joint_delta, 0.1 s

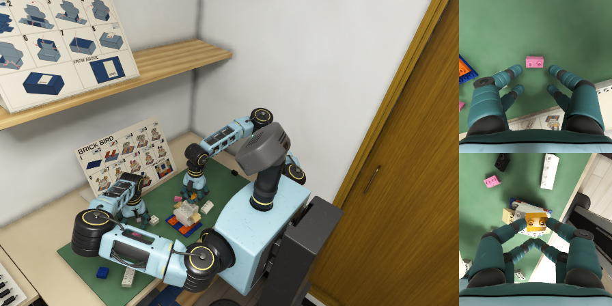R joints 110 35 -106 120 -78 79 63, 372 -80 143, -1 -1 -100, -95 -32 1, 25, tips 18 -19 130, 19 22 131, -19 3 128, -19 -6 128. L joints 100 32 -114 95 97 -71 -54, 484 124 59, 0 0 -100, 41 91 0, 38, tips 19 27 131, 19 -27 131, -19 -27 131, -19 28 131. Torso joints 658. Base. Camera -180 582 1027, 43 -68 -59, -78 -61 14

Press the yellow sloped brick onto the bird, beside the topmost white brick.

R488427507446504485619485t500524489i500462479m500471478r500528480 L500500500500500500500501t500500500i500500500m500501500r500500500 B500500500
